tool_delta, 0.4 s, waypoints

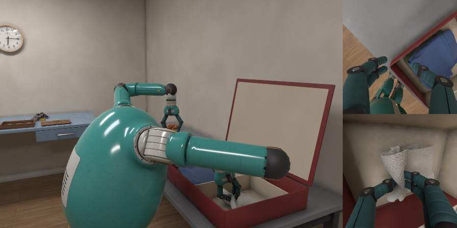R 252 543 982, 33 93 15, 85 -36 39, 5, tips 0 -10 142, 12 12 145, -12 12 146. L 6 361 1439, 4 100 7, 95 -2 -30, 54, tips 0 36 146, 12 -35 147, -12 -35 146. Base. Camera 608, 0 18 98, 100 0 0

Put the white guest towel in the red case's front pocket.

R500473515503500500495t500519490i500483492m500482491 L500500500500500500501t500500500i500500500m500500500 B500500500
